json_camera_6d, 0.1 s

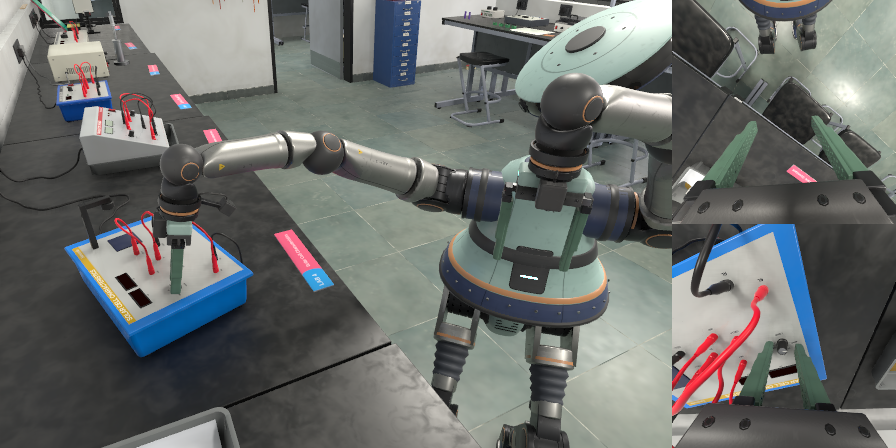R -296 105 859, -19 88 43, 32 47 -82, 31. L 286 47 682, 1 85 52, 95 16 -28, 80. Camera 647, -1 -85 -52
{"right": {"position": [-0.296, 0.105, 0.859], "rotation": [0.929, 0.025, 0.370, 0.316, 0.469, -0.825], "gripper": 0.031}, "left": {"position": [0.286, 0.047, 0.682], "rotation": [0.320, -0.494, 0.808, 0.947, 0.163, -0.276], "gripper": 0.080}}

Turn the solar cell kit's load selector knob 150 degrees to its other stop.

{"right": {"position": [-0.296, 0.105, 0.859], "rotation": [0.928, 0.025, 0.371, 0.316, 0.469, -0.825], "gripper": 0.000}, "left": {"position": [0.286, 0.047, 0.682], "rotation": [0.321, -0.494, 0.808, 0.947, 0.162, -0.276], "gripper": 0.080}}
